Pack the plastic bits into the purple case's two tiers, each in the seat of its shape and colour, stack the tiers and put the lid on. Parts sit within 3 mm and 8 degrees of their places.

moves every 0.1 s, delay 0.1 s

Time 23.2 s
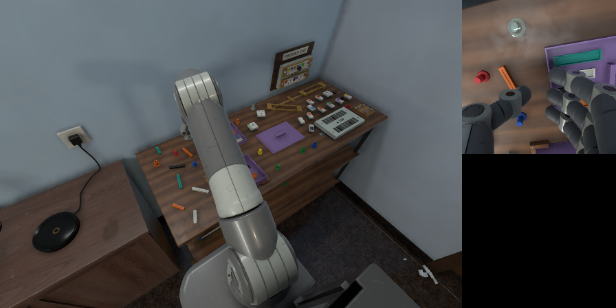C550 R452688438497600499592503540021t500477676i530521678m500521678r470521678e478573355

R474509481501476498500
R480511485501480498500
R487513490500485499500
R494513495500489500500
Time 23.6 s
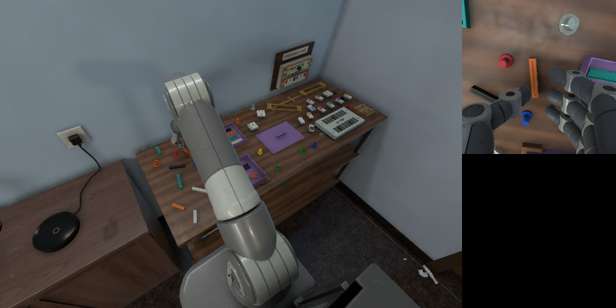C550 R443693432500600500575500566021t500477676i530521678m500521678r470521678e474573353

R498507498500494500500
hold
hold
R500500500
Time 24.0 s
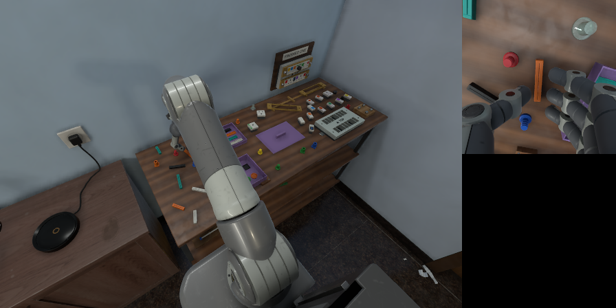C550 R442695431500600500571500570021t500477676i530521678m500521678r470521678e474574354

R500502500
R500511500
R500520500
R500521500
